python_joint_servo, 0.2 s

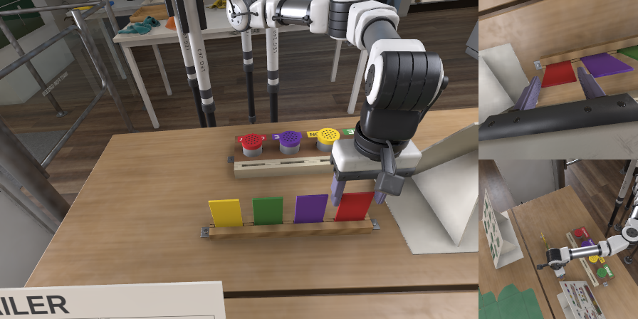R joints -23 95 89 60 86 94 165, 889 -82 96, -1 0 -100, -38 -92 1, 66. Torso joints 632. Base. Camera 1087 -356 478, -70 22 -68, 38 92 -9
arm.servo_j([-0.399, 1.656, 1.547, 1.045, 1.500, 1.643, 2.883])
arm.gripper.move(0.066)
torso.move(0.632)
base.move(0.000, 0.000, 0.000)

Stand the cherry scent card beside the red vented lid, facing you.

arm.gripper.move(0.040)
